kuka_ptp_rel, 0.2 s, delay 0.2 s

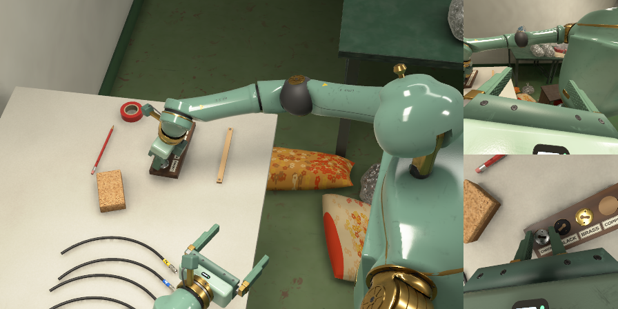R joints 81 19 -79 42 -137 77 15, 704 -239 30, 31 -4 -95, -18 -98 -1, 31. L joints 42 43 -24 108 -73 96 -94, 391 126 286, -34 -94 -7, -94 35 -4, 110. Torso joints 295. Camera 156 936 1564, 19 -62 -76, -96 -28 -1

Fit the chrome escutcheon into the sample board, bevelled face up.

R: PTP_REL {A1 -0.04, A2 -0.38, A3 0.13, A4 -0.97, A5 0.22, A6 -0.32, A7 -0.50}
R: GRIP(25.1)
L: PTP_REL {A1 0.04, A2 -0.03, A3 -0.03, A4 -0.05, A5 -0.02, A6 0.01, A7 0.00}
